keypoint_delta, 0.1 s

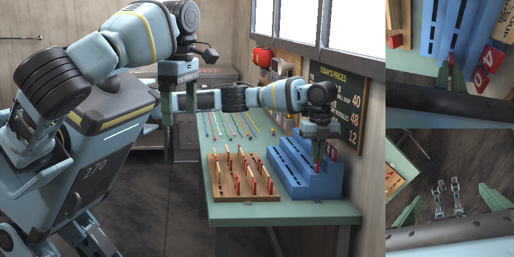R -31 208 868, 0 100 0, -41 0 -91, 110. L 386 430 1174, 0 100 0, 100 0 2, 7. Base. Camera 541, 0 27 96, 100 1 0

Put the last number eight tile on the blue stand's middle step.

R500500500 L500506500493500500507500500 B500500500
